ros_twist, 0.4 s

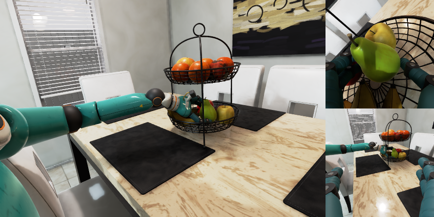R 465 -193 1059, 28 96 -7, 96 -29 0, 126, tips 0 -75 146, 12 74 147, -12 74 147. L 765 329 865, 87 -28 -41, -49 -65 -58, 60, tips 0 42 145, 12 -35 146, -12 -33 146. Camera 188 -160 1120, 56 77 -29, 79 -61 -8

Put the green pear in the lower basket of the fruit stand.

right_twist: {linear: {x: 0.000, y: 0.000, z: 0.000}, angular: {x: 0.00, y: 0.00, z: 0.00}}
right_gripper: {position: 0.126}
right_thumb: {thumb_x: 0.000, thumb_y: 0.000, thumb_z: 0.000}
right_index: {index_x: 0.000, index_y: 0.000, index_z: 0.000}
right_middle: {middle_x: 0.000, middle_y: 0.000, middle_z: 0.000}
left_twist: {linear: {x: 0.005, y: 0.006, z: -0.021}, angular: {x: -0.06, y: 0.26, z: 0.13}}
left_gripper: {position: 0.045}
left_thumb: {thumb_x: 0.000, thumb_y: 0.000, thumb_z: 0.000}
left_index: {index_x: 0.000, index_y: 0.000, index_z: 0.000}
left_middle: {middle_x: 0.000, middle_y: 0.000, middle_z: 0.000}
